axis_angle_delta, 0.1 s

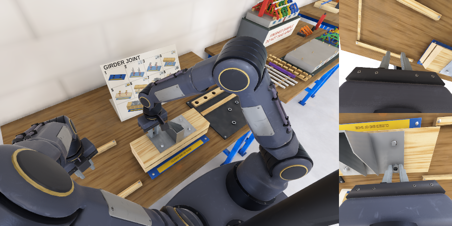R 433 44 114, 0 0 -100, -11 99 0, 18. L 376 326 171, 0 0 -100, 35 -94 0, 29. Base. Camera 33 234 760, 54 -36 -76, -52 -85 3

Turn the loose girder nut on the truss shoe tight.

right position: 0.0 0.0 0.0; rotation: 0.00 0.00 -1.00 28.7; gripper: 0.0
left position: 0.0 0.0 0.0; rotation: 0.66 -0.74 -0.12 0.1
base: 0.0 0.0 0.0
